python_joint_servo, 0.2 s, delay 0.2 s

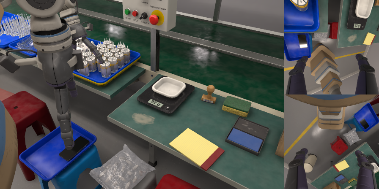R joints 151 -13 -101 82 -69 59 101, 283 24 1066, 0 0 -100, 0 100 0, 126, tips 0 -74 146, 0 74 147. L joints 51 104 -38 110 -77 30 -113, 288 483 919, 23 -36 -90, 71 -57 41, 126, tips 0 75 146, 0 -74 147. Torso joints 406. Camera 368 -356 1387, 12 79 -61, 99 -16 -2
right.servo_j([2.631, -0.228, -1.771, 1.438, -1.208, 1.027, 1.763])
right.gripper.move(0.126)
right.move_thumb(0.000, -0.074, 0.146)
right.move_index(0.000, 0.074, 0.147)
left.servo_j([0.884, 1.810, -0.663, 1.927, -1.344, 0.516, -1.972])
left.gripper.move(0.126)
left.move_thumb(0.000, 0.075, 0.146)
left.move_index(0.000, -0.074, 0.147)
torso.move(0.406)

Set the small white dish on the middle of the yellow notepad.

right.servo_j([2.634, -0.229, -1.772, 1.436, -1.210, 1.030, 1.760])
left.servo_j([1.212, 1.615, -0.965, 1.994, -1.347, 0.403, -1.775])
torso.move(0.405)
